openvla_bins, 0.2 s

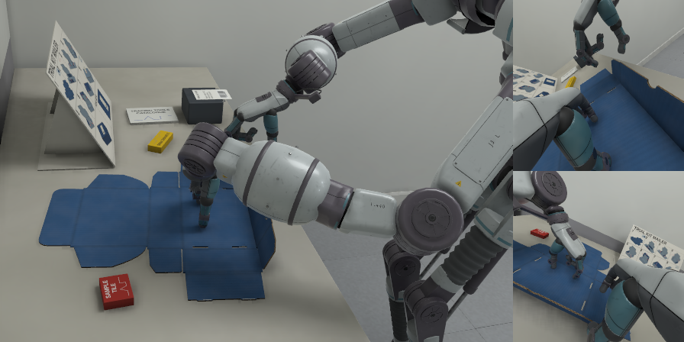R -21 -48 1414, -19 91 36, -97 -12 -21, 42, tips 21 14 148, 22 99 147, 8 54 93. L -128 88 1315, -12 86 50, 17 52 -84, 46, tips 20 -12 152, 21 -102 154, 8 -54 92. Base. Camera 772, 10 -86 -50

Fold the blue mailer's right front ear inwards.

149 126 139 124 125 134 107 130 126 129 128 131 130 128 128 128 128 128 128 128 128 128 101 128 128 128 128 128 128 128 128 128 128 128 128
